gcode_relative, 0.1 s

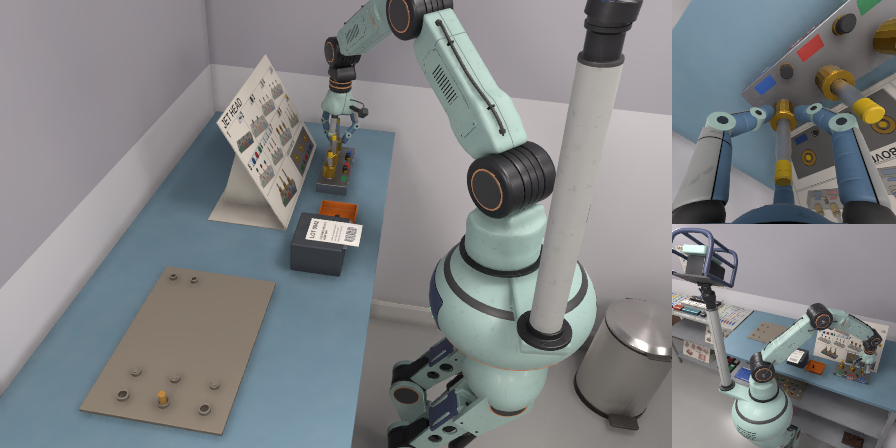R 352 -465 71, 1 0 -100, 93 38 0, 25, tips 0 -21 146, 17 11 146, -18 10 146. Base. Camera 209 908 807, 7 -80 -60, -99 -13 6

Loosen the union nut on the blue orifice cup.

G91 G1 X0.0 Y0.0 Z0.0 A0.3 B-0.2 C12.6 S10.5
M100 (index) 1.0 -1.8 0.0
